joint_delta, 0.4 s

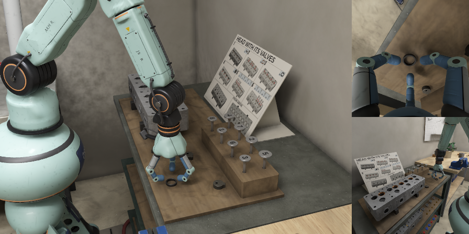R joints 37 34 117 8 25 -55, 341 -261 34, 0 1 -100, 98 19 0, 44, tips 0 -30 133, 26 15 133, -26 15 132. Torso joints 313. Base. Camera 147 -1128 681, 21 86 -45, 97 -26 -4

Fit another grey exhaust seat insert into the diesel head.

R501526499508475490488t500507498i492495497m507496498 B500500500
